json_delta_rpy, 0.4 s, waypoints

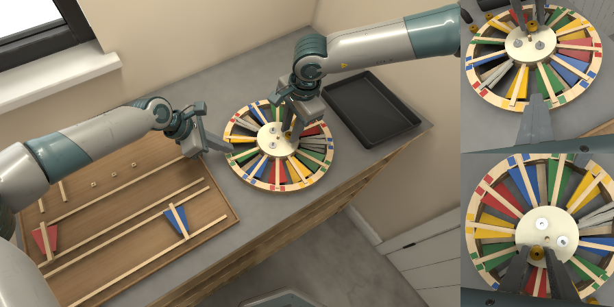R 620 -137 928, 0 0 -100, 98 17 0, 32. L 639 40 904, -3 -62 -79, -100 6 0, 0. Base. Camera 248 128 1549, 50 -12 -86, -28 -96 -3

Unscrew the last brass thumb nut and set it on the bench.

{"right": {"position": {"x": -0.6, "y": -0.3, "z": -5.0}, "rotation": {"roll": 0.0, "pitch": 0.1, "yaw": -4.5}, "grip": 0.00}, "left": {"position": {"x": -0.5, "y": 0.0, "z": -4.3}, "rotation": {"roll": 0.4, "pitch": 0.1, "yaw": -0.1}}, "base": {"forward": 0.0, "left": 0.1, "turn_left": 0.0}}
